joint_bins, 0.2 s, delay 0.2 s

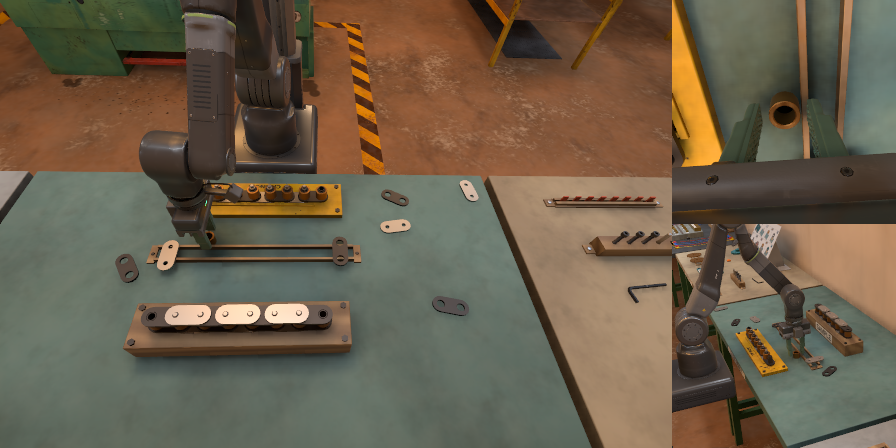R joints 5 32 109 0 39 -96, 424 -100 26, 0 0 -100, 100 1 0, 39. Torso joints 441. Base. Camera 837 140 626, -60 5 -80, 2 100 5

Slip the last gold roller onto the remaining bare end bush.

128 128 128 128 129 128 10 128 128 128 128
